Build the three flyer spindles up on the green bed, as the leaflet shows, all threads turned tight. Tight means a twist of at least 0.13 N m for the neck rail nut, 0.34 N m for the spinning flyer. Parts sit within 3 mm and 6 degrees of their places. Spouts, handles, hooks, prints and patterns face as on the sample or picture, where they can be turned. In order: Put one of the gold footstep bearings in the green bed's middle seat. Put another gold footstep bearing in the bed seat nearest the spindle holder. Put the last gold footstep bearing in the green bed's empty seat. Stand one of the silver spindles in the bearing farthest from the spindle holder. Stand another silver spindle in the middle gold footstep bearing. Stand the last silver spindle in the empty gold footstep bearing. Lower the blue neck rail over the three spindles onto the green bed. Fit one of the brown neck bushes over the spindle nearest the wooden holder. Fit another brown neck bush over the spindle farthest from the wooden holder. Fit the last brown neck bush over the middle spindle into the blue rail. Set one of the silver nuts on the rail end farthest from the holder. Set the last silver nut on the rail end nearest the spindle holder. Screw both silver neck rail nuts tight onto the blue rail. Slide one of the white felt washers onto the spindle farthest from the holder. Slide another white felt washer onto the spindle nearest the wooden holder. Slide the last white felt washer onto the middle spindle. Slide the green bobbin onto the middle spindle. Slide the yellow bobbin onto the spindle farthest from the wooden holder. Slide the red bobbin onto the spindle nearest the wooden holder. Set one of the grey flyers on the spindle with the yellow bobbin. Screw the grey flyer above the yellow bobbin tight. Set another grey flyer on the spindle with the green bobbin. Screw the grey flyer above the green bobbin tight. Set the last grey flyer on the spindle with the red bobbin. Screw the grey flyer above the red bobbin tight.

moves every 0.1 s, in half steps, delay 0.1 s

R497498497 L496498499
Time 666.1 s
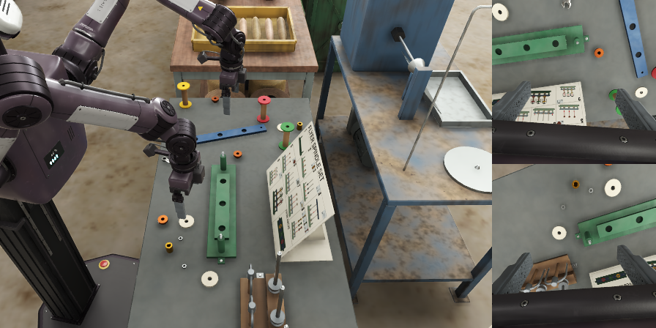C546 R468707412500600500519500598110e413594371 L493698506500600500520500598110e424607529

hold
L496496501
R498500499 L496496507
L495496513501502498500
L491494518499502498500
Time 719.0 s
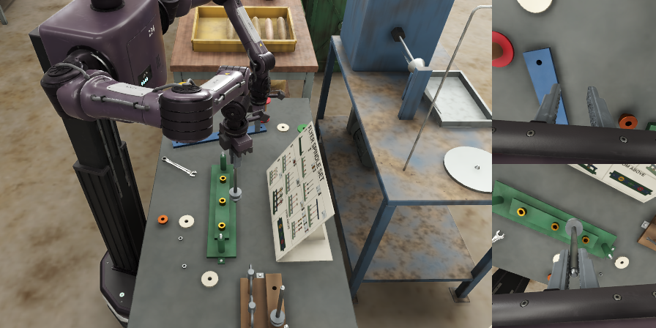C546 R495716459500600500552500415011e479618396 L518768556500600500502500400034e483642592

R453498601e527492596
R454500596e519488594
R459500584e512502588
R467498564
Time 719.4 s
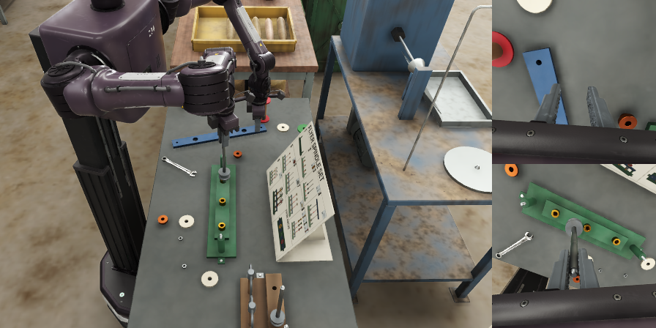C546 R487716479500600500552500415011e483617411 L518768556500600500502500400034e483641592

R480498538
R490498514
hold
hold
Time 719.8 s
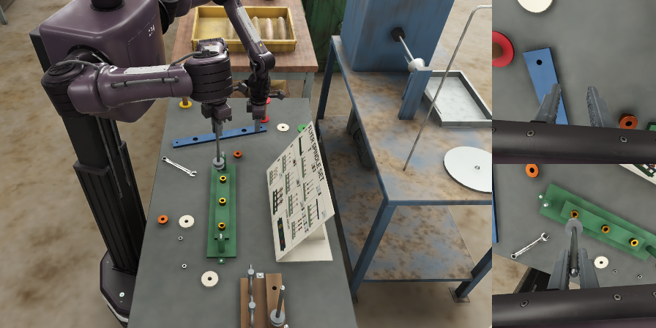C546 R482717489500600500552500415011e484618421 L518767556500600500502500400034e483641592

hold
R501508502
R507520504
R513532505
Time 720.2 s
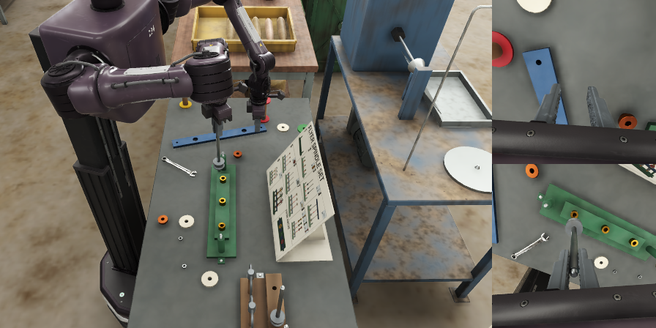C546 R483718489500600500552500415011e484620422 L518767556500600500502500400034e483641592

R515540506
R507534504498500499500
R500522500
R496516499
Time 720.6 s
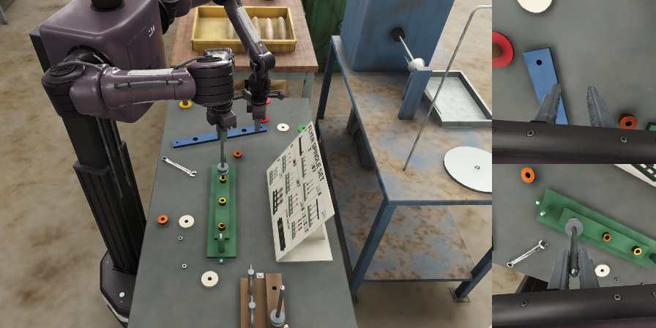C546 R486725490499600499552500415011e484623424 L518768556500600500502500400034e483641592

R497516497
R497516497
R499516498
R499516498
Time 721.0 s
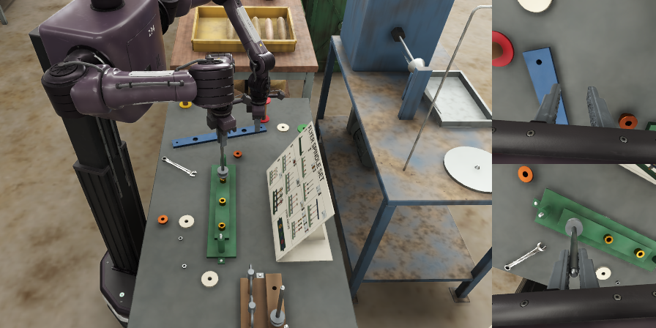C546 R486730490500600500552500415011e484626425 L518767556500600500502500400034e483641592

R498512499
hold
hold
R497498497501500498500
